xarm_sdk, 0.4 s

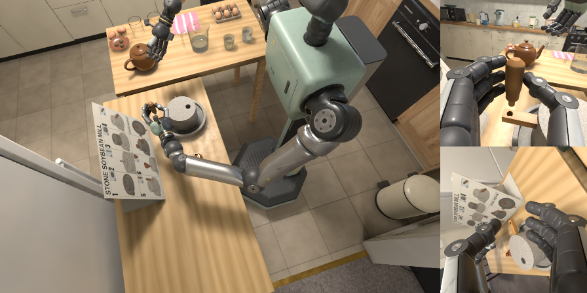R 562 -412 253, 65 45 -61, -33 -56 -76, 33, tips 0 -26 145, 23 24 147, 0 24 147, -23 25 146. L 617 -176 190, 21 -98 -1, -98 -21 -1, 21, tips 0 21 145, 23 -18 146, 0 -18 147, -23 -18 146. Base. Camera 460 474 1065, -8 -40 -91, -96 28 -4
right.set_servo_cartesian([561.9, -411.6, 253.0, -128.8, -12.2, -45.3])
right.set_gripper_position(220)
right.move_thumb(0.0, -26.1, 144.7)
right.move_index(23.0, 24.4, 146.5)
right.move_middle(0.0, 24.2, 146.6)
right.move_ring(-23.0, 24.6, 146.4)
left.set_servo_cartesian([617.0, -176.5, 190.1, -125.9, -89.0, -131.8])
left.set_gripper_position(145)
left.move_thumb(0.0, 20.8, 144.5)
left.move_index(23.0, -18.2, 146.3)
left.move_middle(0.0, -18.3, 146.7)
left.move_ring(-23.0, -17.7, 146.2)
base.move(0.0, 0.0, 0.0)

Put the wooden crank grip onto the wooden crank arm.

right.set_servo_cartesian([562.2, -411.5, 252.8, -128.8, -12.3, -45.3])
right.set_gripper_position(222)
right.move_thumb(0.0, -26.2, 144.7)
right.move_index(23.0, 23.9, 146.5)
right.move_middle(0.0, 24.0, 146.5)
right.move_ring(-23.0, 24.4, 146.9)
left.set_servo_cartesian([619.6, -177.8, 162.8, -269.4, -88.2, 13.5])
left.set_gripper_position(47)
left.move_thumb(0.0, 11.2, 141.2)
left.move_index(23.0, -12.4, 144.6)
left.move_middle(0.0, -12.5, 144.9)
left.move_ring(-23.0, -12.8, 144.5)
base.move(-0.1, -0.1, 0.0)
